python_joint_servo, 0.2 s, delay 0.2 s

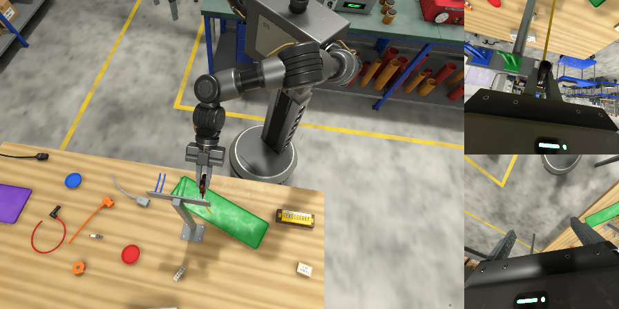R joints -10 147 35 111 -75 56 143, 393 -352 1433, 0 0 -100, 0 100 0, 110. L joints 128 3 -138 80 -68 2 -163, 709 241 1308, 55 44 -71, -62 78 0, 17. Torso joints 891. Base. Camera 825 489 2046, -30 -32 -90, -74 67 1
right.servo_j([-0.180, 2.559, 0.614, 1.941, -1.313, 0.971, 2.498])
right.gripper.move(0.110)
left.servo_j([2.227, 0.057, -2.402, 1.389, -1.192, 0.036, -2.842])
left.gripper.move(0.017)
torso.move(0.891)
base.move(0.000, 0.000, 0.000)

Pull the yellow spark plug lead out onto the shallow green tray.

left.servo_j([2.318, 0.048, -2.317, 1.572, -1.234, 0.034, -2.752])
left.gripper.move(0.000)
